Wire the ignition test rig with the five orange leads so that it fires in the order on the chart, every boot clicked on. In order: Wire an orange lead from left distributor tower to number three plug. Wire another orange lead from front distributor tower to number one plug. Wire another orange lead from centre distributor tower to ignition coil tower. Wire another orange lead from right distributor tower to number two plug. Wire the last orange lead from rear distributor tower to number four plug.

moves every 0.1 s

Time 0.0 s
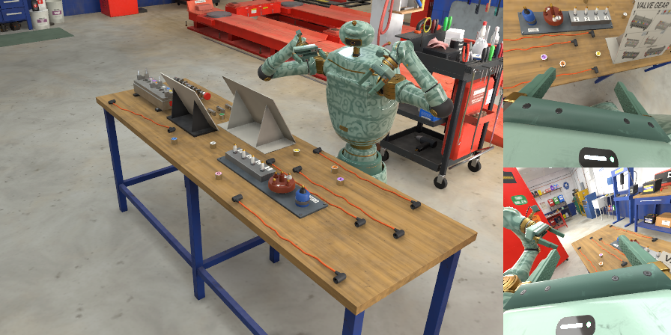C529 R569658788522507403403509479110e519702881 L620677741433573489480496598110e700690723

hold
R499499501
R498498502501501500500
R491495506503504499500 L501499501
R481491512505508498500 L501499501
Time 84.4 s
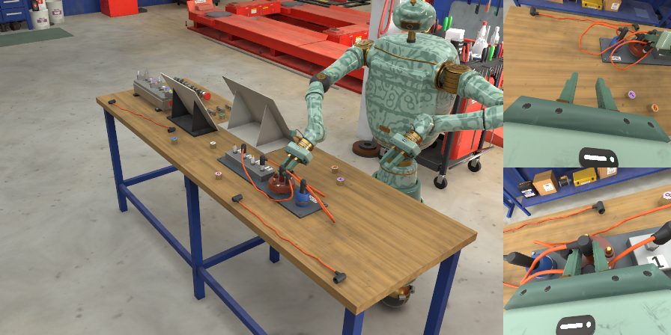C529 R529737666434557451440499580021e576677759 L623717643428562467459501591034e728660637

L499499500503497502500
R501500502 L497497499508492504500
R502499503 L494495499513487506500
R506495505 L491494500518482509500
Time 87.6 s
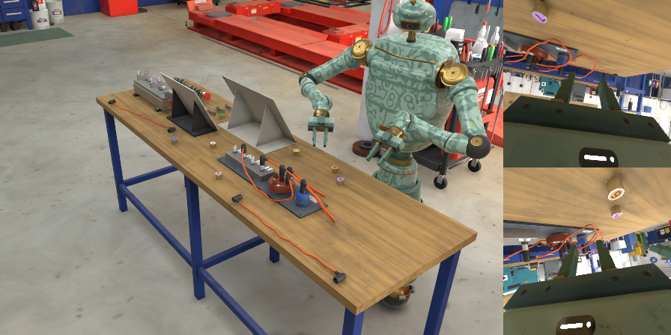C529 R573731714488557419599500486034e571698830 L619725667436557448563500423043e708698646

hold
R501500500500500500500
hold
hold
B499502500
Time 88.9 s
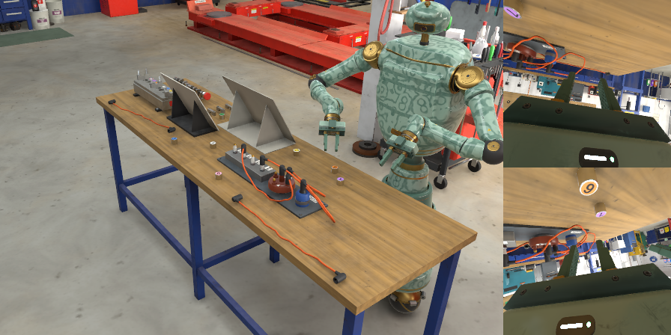C529 R585731702488557419599499486034e583698819 L631725655436557448563500422043e720698634

B494538500
B493542500
B493545500
B493547500
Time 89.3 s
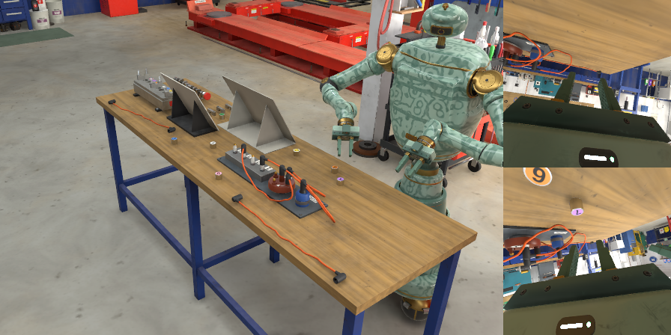C529 R598731689488557419599499486034e596698806 L645725642436557448563500422043e733698621

R500500500 B493549499
B492551499
B492553500
B492554500
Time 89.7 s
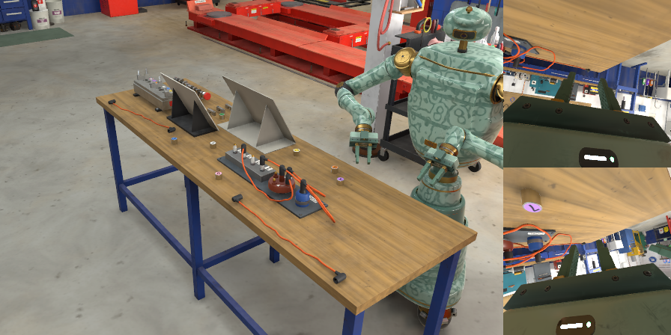C529 R614732673488557419599499485034e613698790 L661725626436557448563500422043e749698605

B491555499
B491555499
B492555500
B492555500
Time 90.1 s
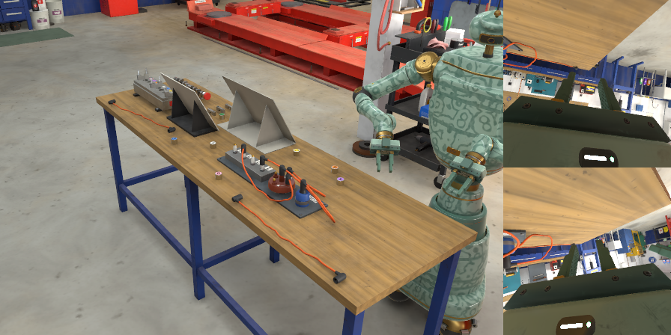C529 R630732658488557419599500485034e630698773 L676725611436557448563500422043e766698587

L500500500 B492554500
B492553500
B492552499
B492551499
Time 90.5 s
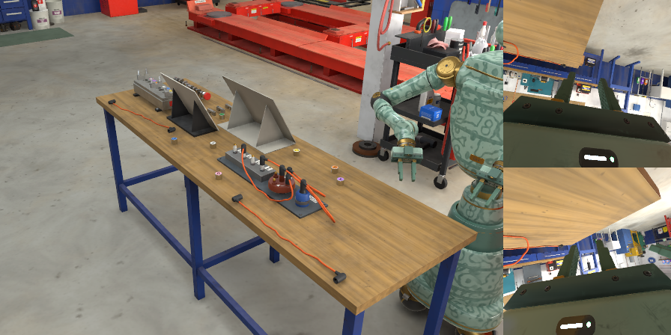C529 R647732641488557419599500485034e647698756 L693725594436557448563500422043e783698570

B492548500
B493545500
B494543500
B494540499
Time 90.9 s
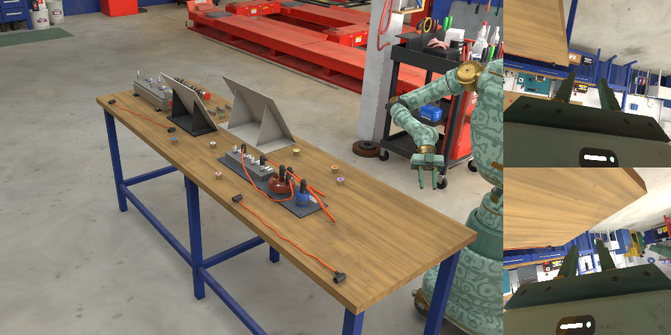C529 R663732625488557419599499485034e662698741 L710725577436557449563500422043e798698556

B494536499
B495533500
B496529500
B496526500
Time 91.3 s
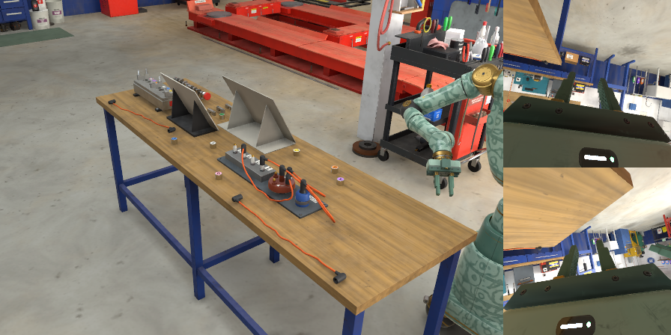C529 R674732614488557419599500485034e673698731 L720725567436557449563500422043e808698545

B496522500
B497517500
B498512500
B499508500
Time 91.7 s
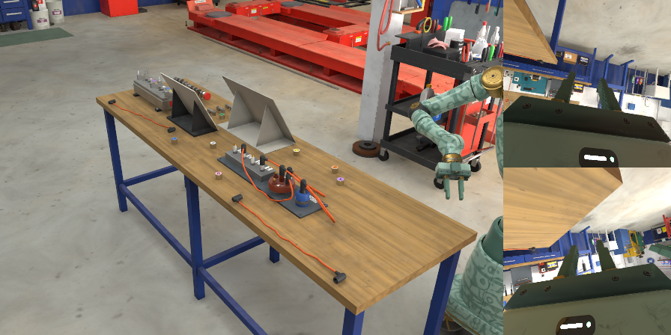C529 R680731609488557419599500485034e679698725 L726725561436557449563500422043e814698539

hold
B500502497
B500506492
B500510485
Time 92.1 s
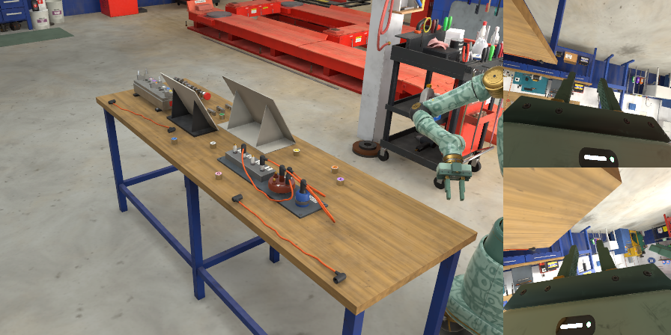C529 R680732608487557419599499484034e681698725 L726725561436557449562500421043e814698537

B500515478
B501520472
B501524466
B501528459
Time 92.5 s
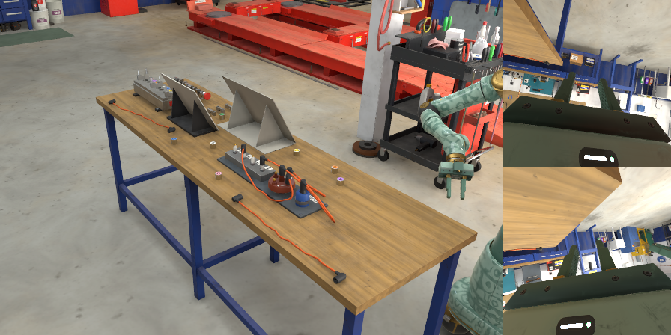C529 R681732610480557420597499475034e691698727 L722725559431557455555500416043e808698529

B501533454
B502537449
B502540443
B502544438
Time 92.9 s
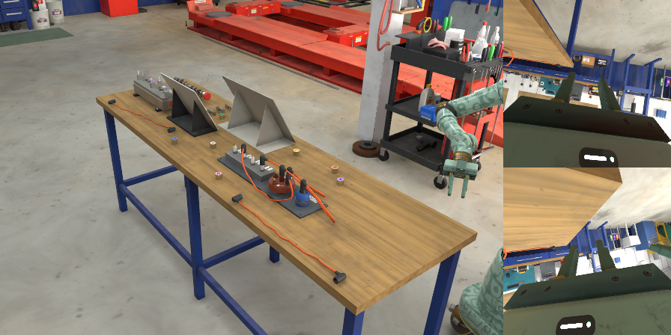C529 R683732614468557425592499461034e711698727 L716725557425557466541500409043e795698514

B503547434
B503549430
B503551426
B504554424
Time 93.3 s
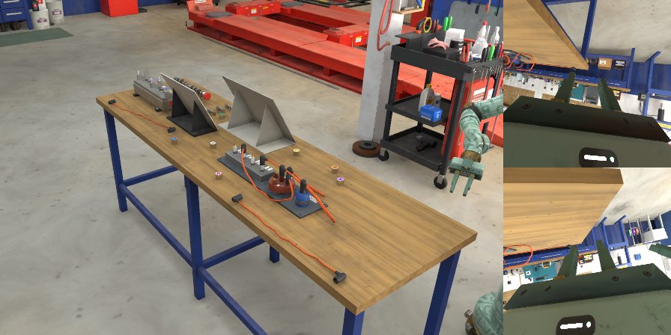C529 R686732619452557433581500442034e738698724 L706725556420557483520500402043e774698497

B504556421
B504556419
B505557418
B505558418
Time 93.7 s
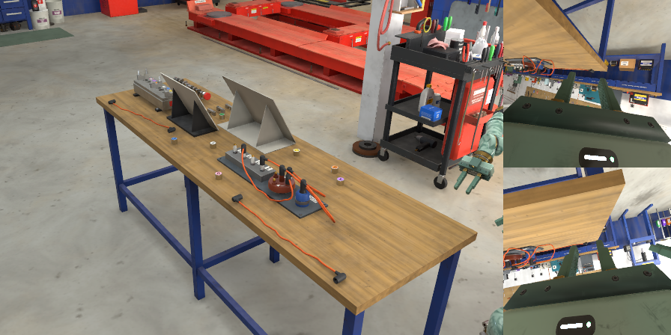C529 R691731624437557447564500423034e767698712 L695725558418557504496500400043e746698483

B504558418
B504559417
B504558419
B504556420
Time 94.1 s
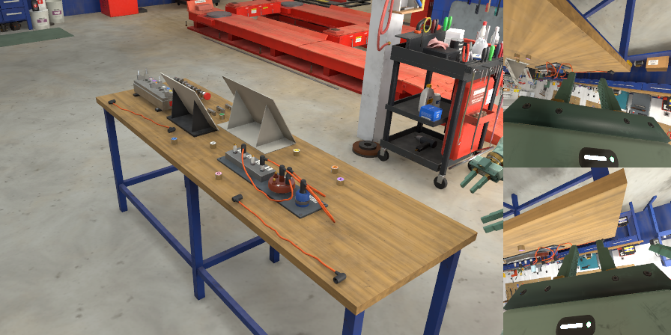C529 R696731627427557462546500411034e793698693 L685725561421557522474500404043e715698477

B504554422
B504553425
B503551428
B503549431
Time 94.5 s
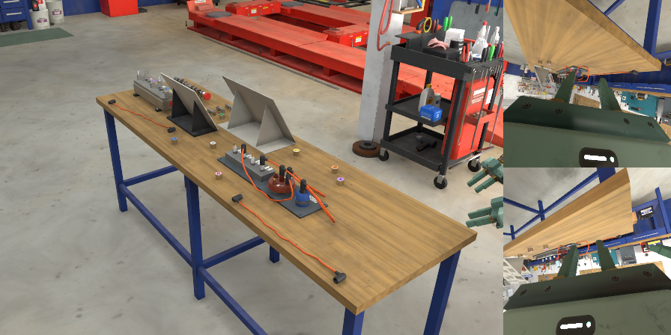C529 R703732629420557483521500402034e812698671 L675725569429557542449500414043e686698479

B503546436
B502542440
B502538445
B502535450
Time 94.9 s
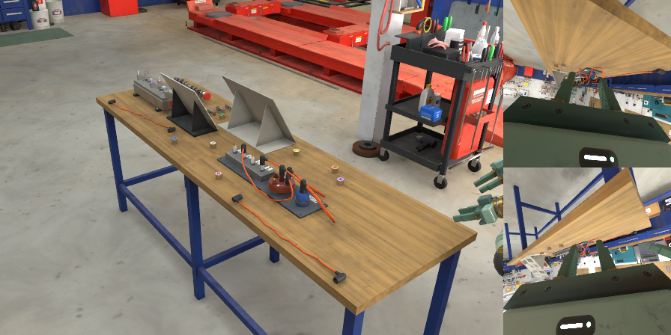C529 R708732629418557498502500400034e823698650 L670725575438557554434500425043e663698485

B501531456
B501527462
B501523468
B500518475
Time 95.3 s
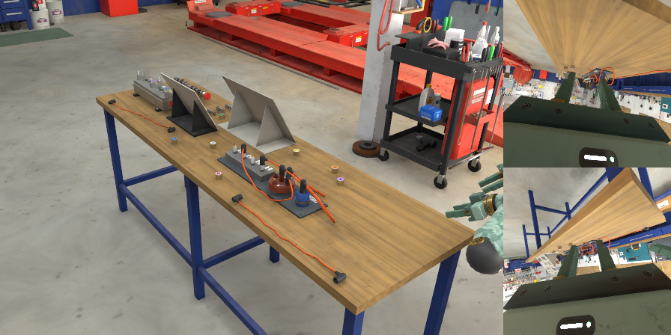C529 R711732628418557508490500401034e828698635 L666725580446557561425500434043e649698491

B500513481
B500509487
hold
B500503499
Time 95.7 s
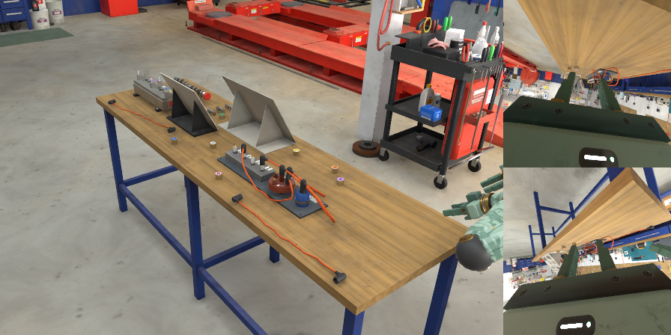C529 R712732628419557511486500401034e829698630 L666725581448557563423500437043e645698493

B500506500
B500511500
B500516500
B500521500
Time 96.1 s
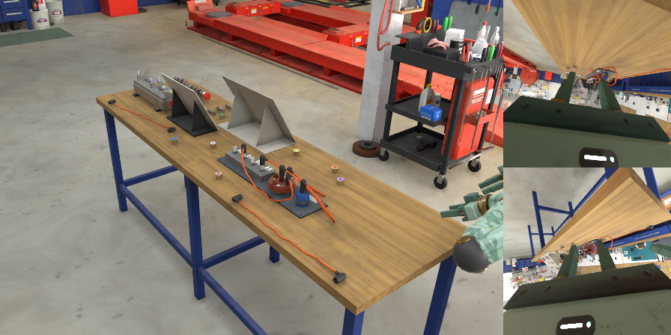C529 R709732625419557511486499401034e826698627 L662725579448557563423500437043e641698491

B500526500
B500531500
B500535500
B500539500
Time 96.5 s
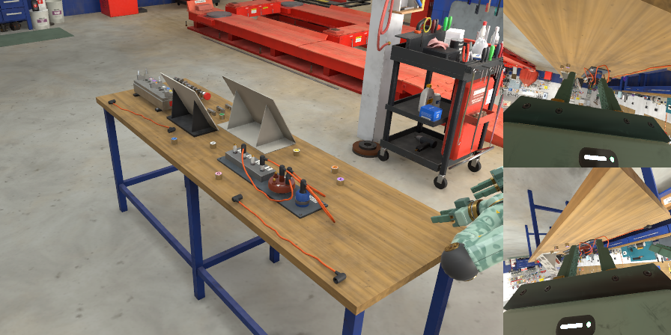C529 R700732619419557511486499401034e815698619 L653725572448557563423500437043e630698483

B500543499
B500547499
B500550500
B500553500
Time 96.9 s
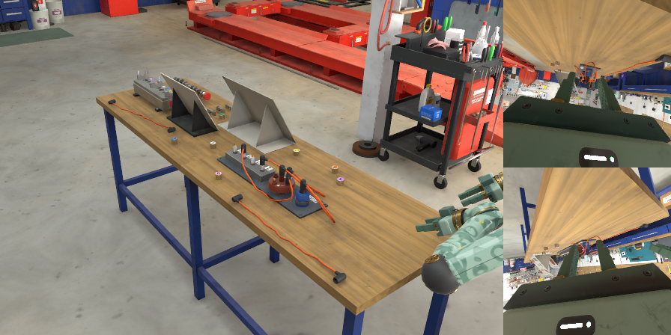C529 R684732607419557511486499401034e799698607 L637725560448557564422500437043e614698470

B500555499
B500557499
B500558500
B500559500
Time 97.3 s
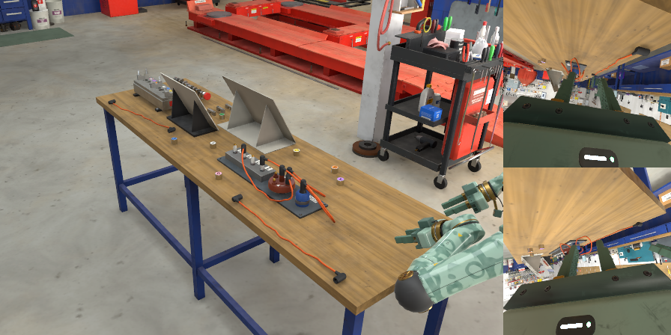C529 R662732590419557512485499401034e779698592 L615725544448557564422500437043e594698456

B500560499
B501561499
B500560499
B500559499
